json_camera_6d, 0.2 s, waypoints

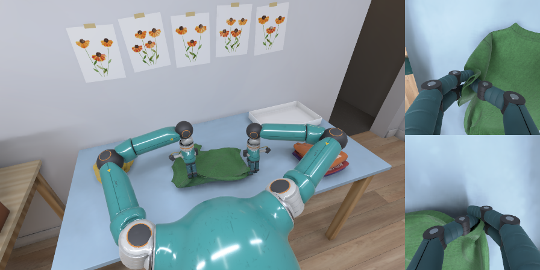R 244 176 1062, 7 83 56, 17 54 -82, 0, tips 0 1 140, 12 0 143, -12 8 147. L -49 176 975, 10 84 54, -24 -50 83, 0, tips 0 3 140, 12 -6 144, -12 -7 145. Base. Camera 843, -6 -80 -60
{"right": {"position": [0.244, 0.176, 1.062], "rotation": [0.983, -0.153, 0.101, 0.169, 0.541, -0.824], "gripper": 0.000, "thumb": [0.000, 0.001, 0.140], "index": [0.012, 0.000, 0.143], "middle": [-0.012, 0.008, 0.147]}, "left": {"position": [-0.049, 0.176, 0.975], "rotation": [-0.966, 0.211, -0.148, -0.237, -0.504, 0.830], "gripper": 0.000, "thumb": [0.000, 0.003, 0.140], "index": [0.012, -0.006, 0.144], "middle": [-0.012, -0.007, 0.145]}, "base": [0.000, 0.000, 0.000]}

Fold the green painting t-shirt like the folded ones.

{"right": {"position": [0.239, 0.163, 1.069], "rotation": [0.984, -0.155, 0.088, 0.156, 0.508, -0.847], "gripper": 0.000, "thumb": [0.000, 0.021, 0.127], "index": [0.012, -0.015, 0.134], "middle": [-0.012, -0.017, 0.132]}, "left": {"position": [-0.056, 0.139, 0.991], "rotation": [-0.972, 0.199, -0.126, -0.209, -0.483, 0.851], "gripper": 0.000, "thumb": [0.000, -0.017, 0.127], "index": [0.012, 0.013, 0.134], "middle": [-0.012, 0.013, 0.133]}, "base": [0.000, 0.000, 0.000]}
